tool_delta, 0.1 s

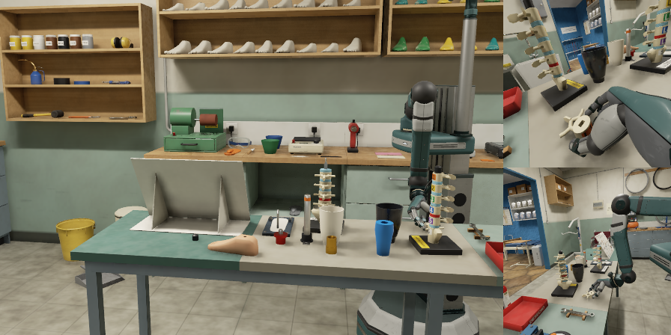R 653 526 1677, 38 60 -70, -89 5 -45, 34, tips 15 13 125, 15 80 126, 6 44 74. Base. Camera 546, 0 18 98, 100 0 0

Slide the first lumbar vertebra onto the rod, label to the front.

R497500501500500500499t500499500i500500500m500500501 B500500500
